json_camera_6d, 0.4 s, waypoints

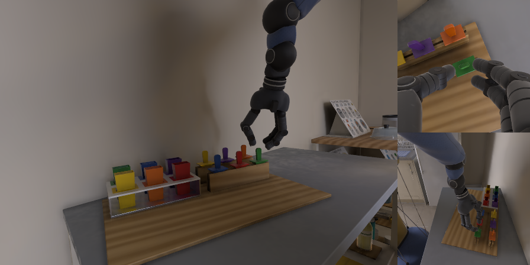R 201 26 696, -6 87 49, 100 6 2, 26, tips 0 -25 177, 15 23 178, -15 23 178. Camera 256, -5 -99 -11
{"arm": {"position": [0.201, 0.026, 0.696], "rotation": [0.009, -0.495, 0.869, 0.998, 0.055, 0.021], "gripper": 0.026, "thumb": [0.000, -0.025, 0.177], "index": [0.015, 0.023, 0.178], "middle": [-0.015, 0.023, 0.178]}}

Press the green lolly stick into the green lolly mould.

{"arm": {"position": [0.200, 0.059, 0.706], "rotation": [0.011, -0.494, 0.869, 0.998, 0.057, 0.020], "gripper": 0.026, "thumb": [0.000, -0.025, 0.177], "index": [0.015, 0.024, 0.178], "middle": [-0.015, 0.023, 0.179]}}
